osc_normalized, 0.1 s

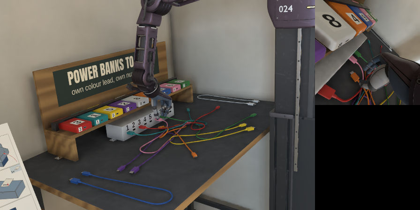R 52 -523 903, 0 0 -100, -100 5 0, 25, tips 13 21 104, 20 58 105, 5 58 105, -9 33 56, -18 33 50. Base. Camera 1058 238 1322, -76 -58 -29, -59 81 -9

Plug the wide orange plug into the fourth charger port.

[-0.005, -0.008, -0.039, -0.004, 0.011, -0.071, 0.35, 0.000, 0.000, 0.000, 0.000, 0.000, 0.000, 0.000, 0.000, 0.000, 0.000, 0.000, 0.000, 0.000, 0.000, 0.000, 0.000, 0.000, 0.000]
